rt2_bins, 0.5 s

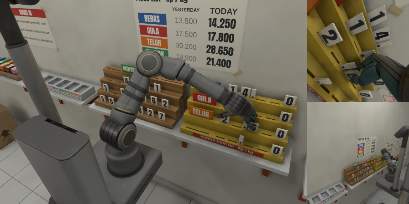R 410 -393 965, 8 -37 -93, 100 -2 9, 6, tips 12 24 105, 13 49 106, 5 36 60. Base. Camera -345 -439 1585, 68 46 -57, 51 -86 -9

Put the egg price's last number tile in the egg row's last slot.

0 125 128 152 128 128 128 236 128 130 128 128 127 128 128 128 129 128 128 128
